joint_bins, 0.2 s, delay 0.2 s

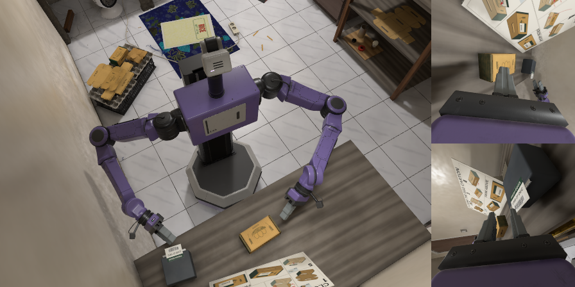R joints 103 113 62 120 141 24 -7, 486 -403 118, 83 47 -30, -12 -38 -92, 32. L joints 76 51 100 102 87 45 37, 584 64 126, 37 -73 -57, -6 -64 77, 0. Torso joints 690. Base. Camera 816 -237 1480, -43 11 -89, 38 92 -7

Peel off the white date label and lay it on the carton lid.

134 131 124 127 126 131 130 87 128 128 128 128 128 128 128 0 128 128 128 128
